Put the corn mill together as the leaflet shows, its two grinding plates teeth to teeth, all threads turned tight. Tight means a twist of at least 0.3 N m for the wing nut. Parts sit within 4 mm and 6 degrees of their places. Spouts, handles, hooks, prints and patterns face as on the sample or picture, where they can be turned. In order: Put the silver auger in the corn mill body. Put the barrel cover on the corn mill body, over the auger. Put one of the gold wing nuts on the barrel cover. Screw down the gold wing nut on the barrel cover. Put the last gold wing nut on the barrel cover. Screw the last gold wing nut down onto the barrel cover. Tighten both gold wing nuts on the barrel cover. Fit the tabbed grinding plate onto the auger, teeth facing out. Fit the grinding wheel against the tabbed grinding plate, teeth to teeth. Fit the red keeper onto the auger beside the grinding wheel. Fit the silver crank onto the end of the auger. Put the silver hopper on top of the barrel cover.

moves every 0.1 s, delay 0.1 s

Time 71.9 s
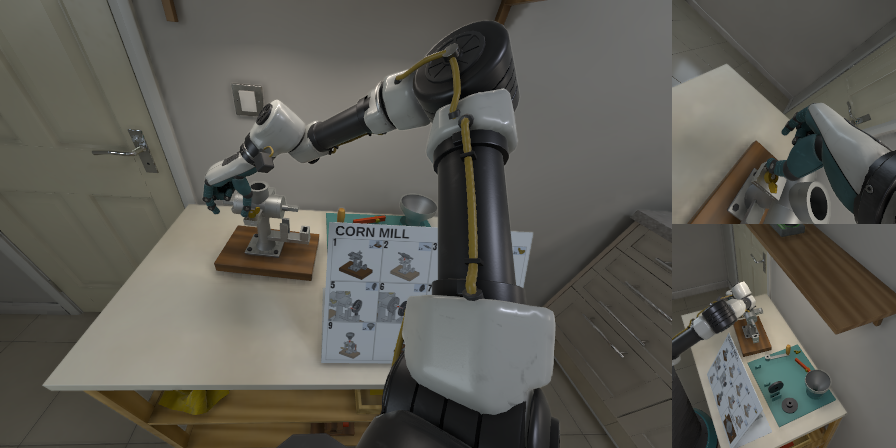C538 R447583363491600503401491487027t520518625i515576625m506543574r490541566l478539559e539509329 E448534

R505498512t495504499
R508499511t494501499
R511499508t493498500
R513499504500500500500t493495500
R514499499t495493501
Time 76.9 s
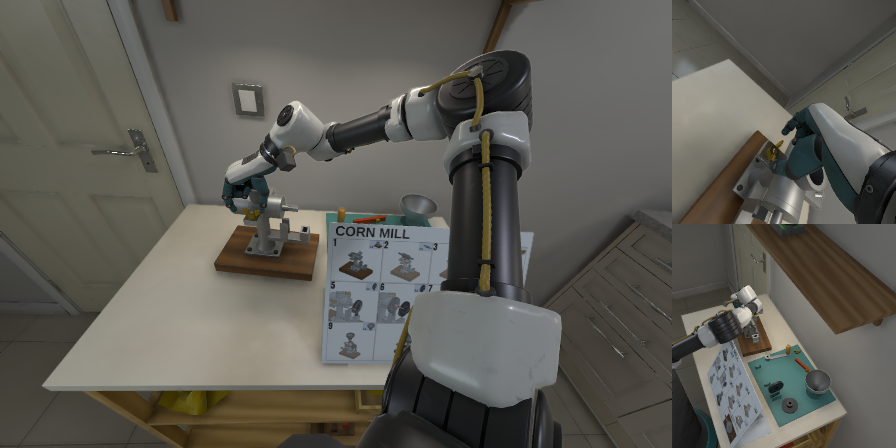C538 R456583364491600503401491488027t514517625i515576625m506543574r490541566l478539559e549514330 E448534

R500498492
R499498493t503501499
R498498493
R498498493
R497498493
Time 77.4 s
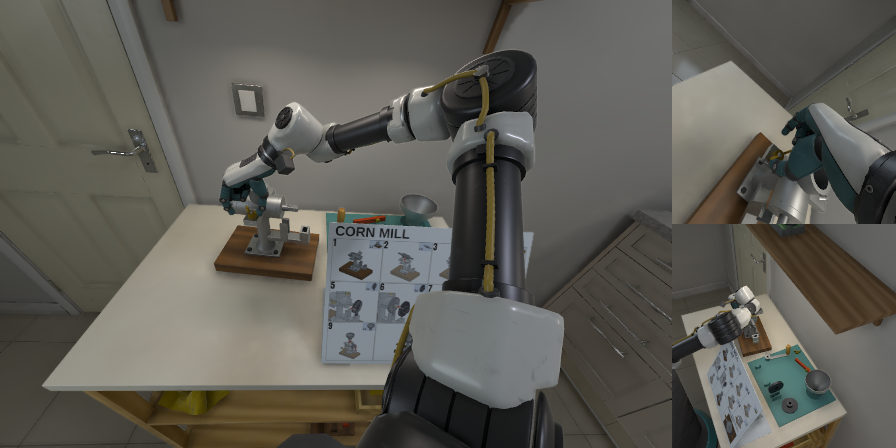C538 R456583361491600503401491488028t515517624i515576625m506543574r490541566l478539559e550513329 E448534

R496498494t503502500
R495498494t503503500
R495499495t503504500
R495499496
R495498497
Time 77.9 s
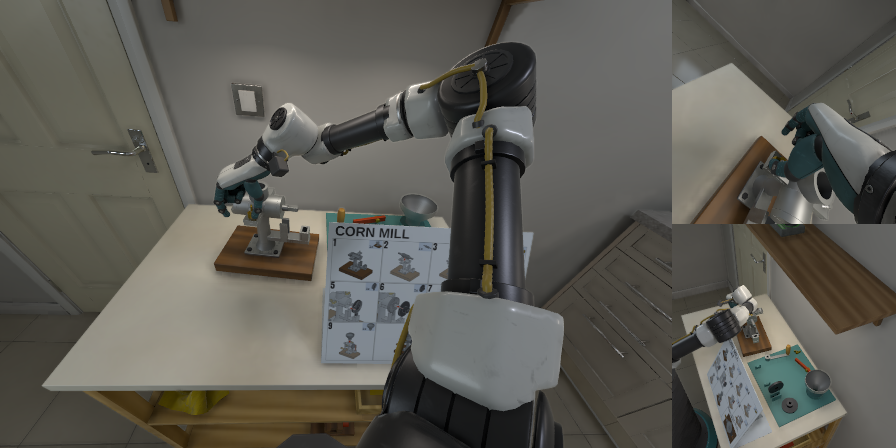C538 R453583359491600503401491488028t516517624i515576625m506543574r490541566l478539559e547512329 E448534

R495498498t501504500
R494498498t501505500
R494498499t500505500
R494498500t500506500
R494498501t499506500
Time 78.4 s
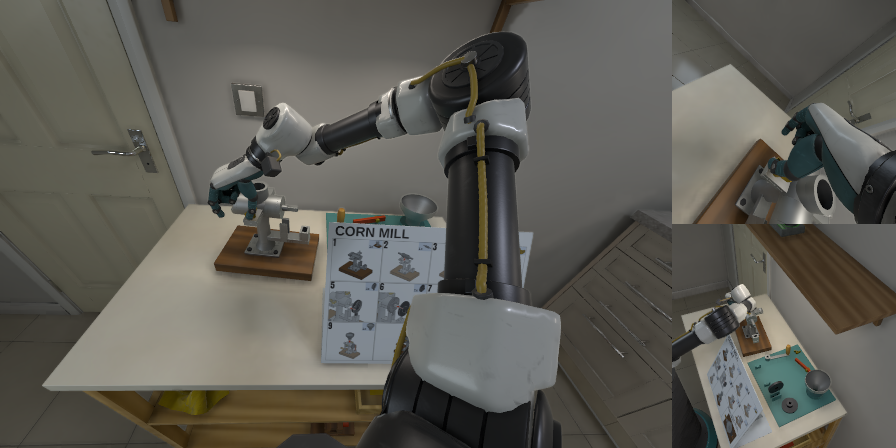C538 R451583359491600503401491488028t517517625i515576625m506543574r490541566l478539559e544510329 E448534

R495498502t499506500
R495498502
R496499503t498508499
R496499504t497508499
R497498505t496507499
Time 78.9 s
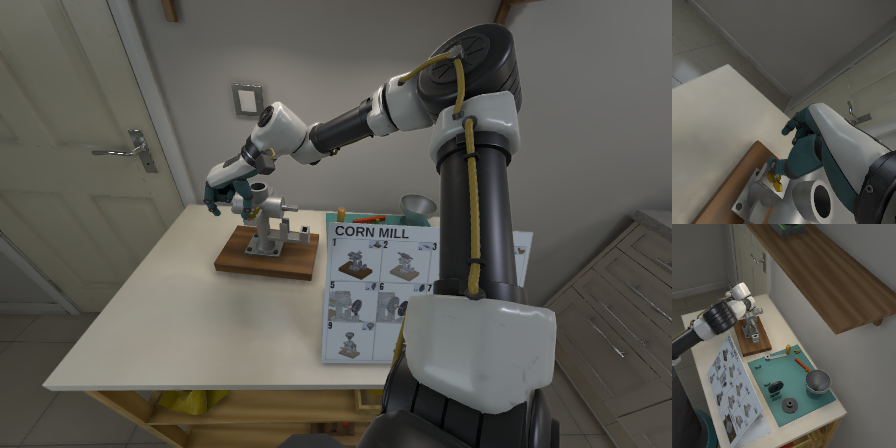C538 R448583361491600502401491488027t518518625i515576625m506543574r490541566l478539559e540509329 E448534

R497498506t495506499
R498498506
R500499498500500500500t493507498
Rt491507498
R500498499t492505498
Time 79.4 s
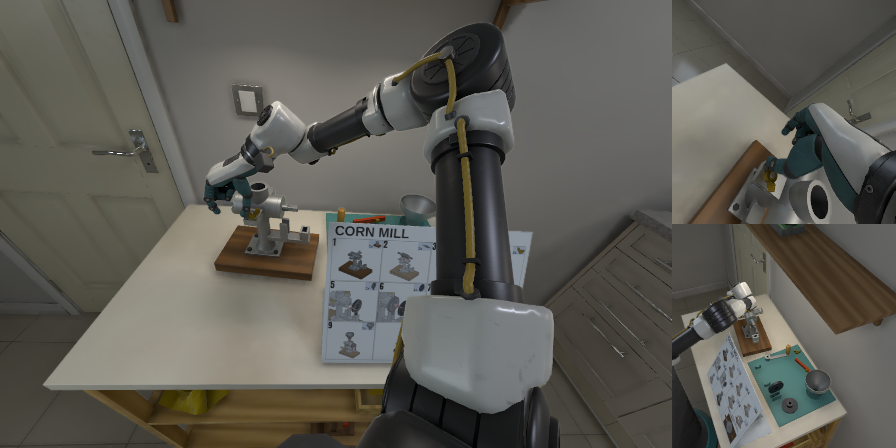C538 R448583362491600502401491488024t517520624i515576625m506543574r490541566l478539559e540509329 E448534

Rt493504499
Rt492503499
hold
Rt492496500i500505500
R500497501t492488500i500511500
R501496500t492486499
R503493499t492485499
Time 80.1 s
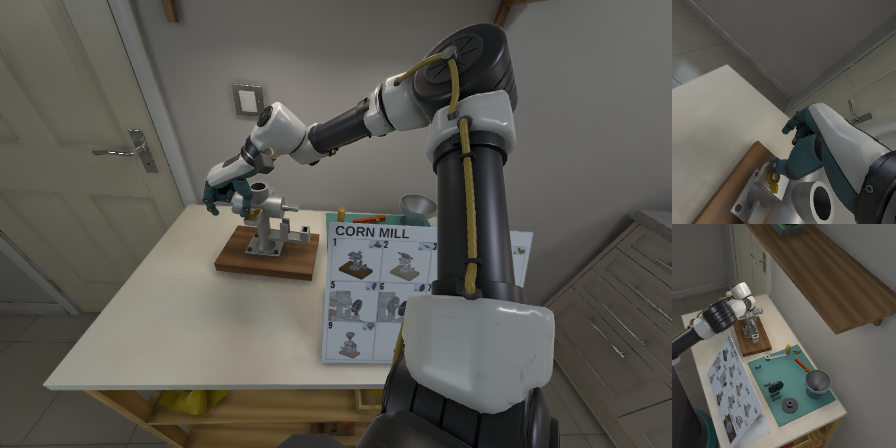C538 R448583361491600502401491488032t515517624i515583625m506543574r490541566l478539559e540509329 E448534

R505488499t492487499
R506480502501501500500t493486499
R508474507501502501500t497491499
R510470515502503501500t505502500
R512469523503505501500t507505501
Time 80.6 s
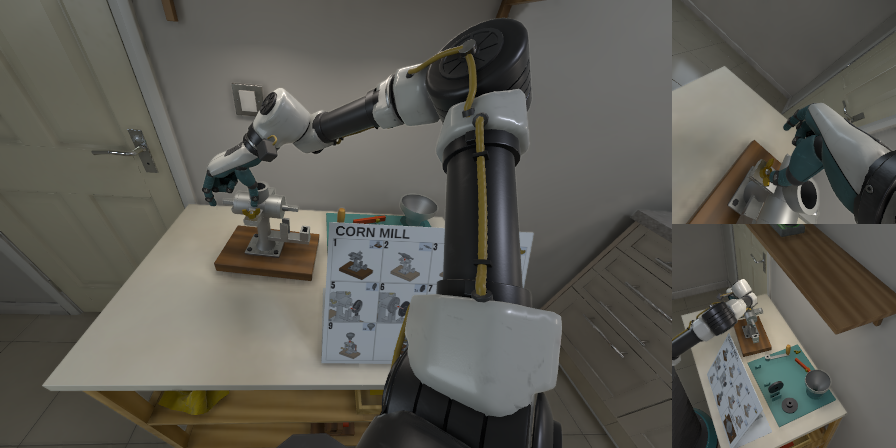C538 R451575363490599503401491490050t508500623i515586625m506543574r490541566l478539559e545508327 E448534

R515472531503507501500t506506501
R518476536502508501500
R521485539502509500500
R523494539503510499500
R525503537502510498500
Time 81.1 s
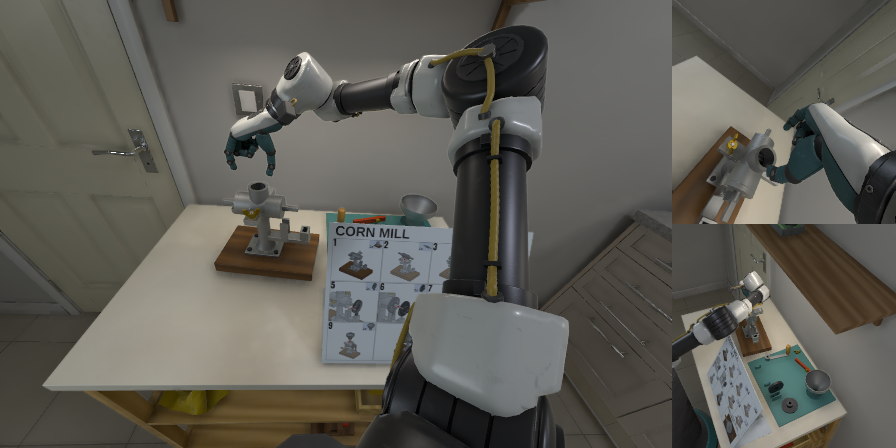C538 R461564383490599509401490504044t515506624i515586625m506543574r490541566l478539559e548511328 E448534

R527508536502511498500
R527514535501512497500
R527518534501512497500
R528522532501512497500
R527524530501512498500
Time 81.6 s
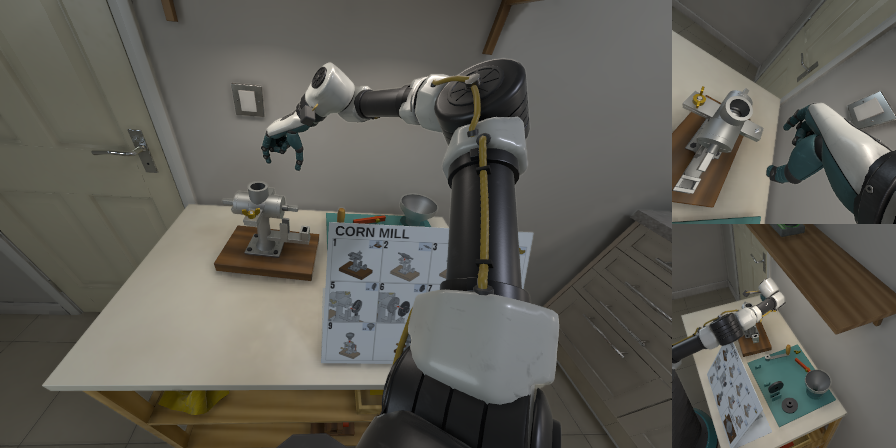C538 R475572403496599512403493525043t515507624i515586625m506543574r490541566l478539559e550519332 E448534

R526525528500512498500
R527527527500511499500
R527529524501511499500
R528531521501510499500
R529534519501509500500
